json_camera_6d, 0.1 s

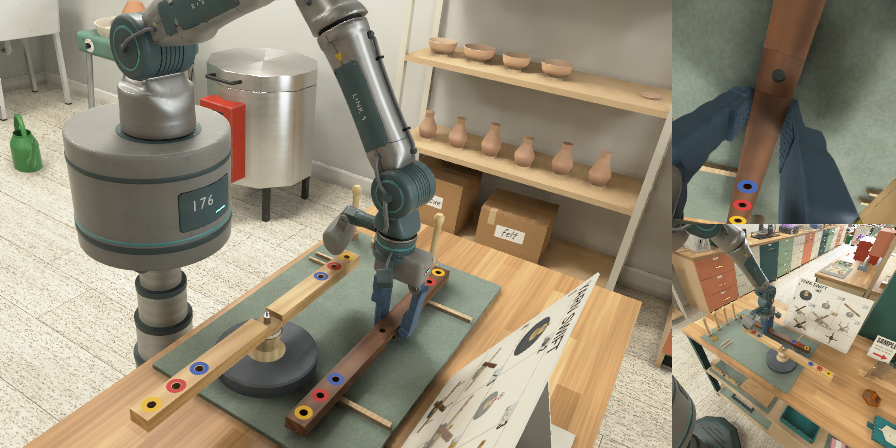R 83 164 1012, -8 87 48, -84 -32 45, 31. Base. Camera 654, 8 -87 -48
{"arm": {"position": [0.083, 0.164, 1.012], "rotation": [-0.543, 0.372, -0.753, -0.836, -0.319, 0.445], "gripper": 0.031}, "base": [0.000, 0.000, 0.000]}

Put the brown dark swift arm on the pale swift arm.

{"arm": {"position": [0.084, 0.142, 0.999], "rotation": [-0.543, 0.371, -0.754, -0.837, -0.316, 0.447], "gripper": 0.020}, "base": [0.000, 0.000, 0.000]}
